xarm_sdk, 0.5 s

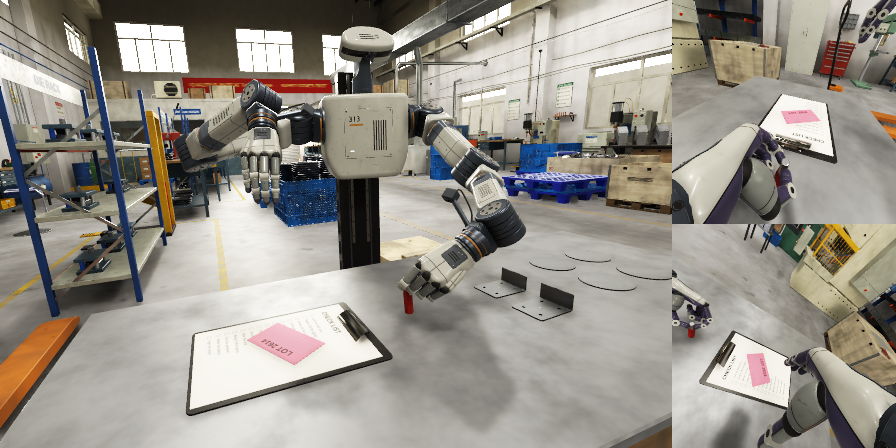R 539 -298 257, 0 0 -100, 100 0 0, 96, tips 15 -12 123, 21 106 124, 4 106 125, -13 107 122, -28 104 102. L 643 -53 63, -47 -51 -72, -70 71 -5, 2, tips 18 -34 106, 19 -56 108, 6 -45 65, -10 -42 59, -22 -41 53. Base. Camera 1259 -257 349, -97 12 -22, 13 99 -5
right.set_servo_cartesian([539.5, -298.4, 257.0, -180.0, 0.0, 90.0])
right.set_gripper_position(850)
right.move_thumb(14.9, -12.0, 123.1)
right.move_index(21.1, 105.6, 124.2)
right.move_middle(3.9, 106.3, 125.3)
right.move_ring(-12.5, 106.7, 121.6)
right.move_little(-28.1, 104.4, 102.2)
left.set_servo_cartesian([642.6, -53.4, 63.4, -175.9, -43.7, -138.1])
left.set_gripper_position(13)
left.move_thumb(18.4, -34.0, 106.2)
left.move_index(18.8, -56.4, 107.8)
left.move_middle(6.5, -44.6, 65.3)
left.move_ring(-9.8, -41.6, 58.6)
left.move_little(-21.8, -40.9, 53.3)
base.move(0.0, 0.0, 0.0)

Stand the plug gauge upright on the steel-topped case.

right.set_servo_cartesian([539.4, -298.5, 257.0, -180.0, 0.0, 90.0])
left.set_servo_cartesian([642.7, -54.4, 57.4, -176.2, -48.0, -137.8])
left.set_gripper_position(0)
left.move_thumb(18.6, -36.2, 105.0)
left.move_index(19.5, -52.7, 105.8)
left.move_middle(6.5, -44.7, 65.4)
left.move_ring(-9.8, -41.7, 58.4)
left.move_little(-21.3, -40.1, 53.9)
base.move(0.0, -0.1, 0.0)
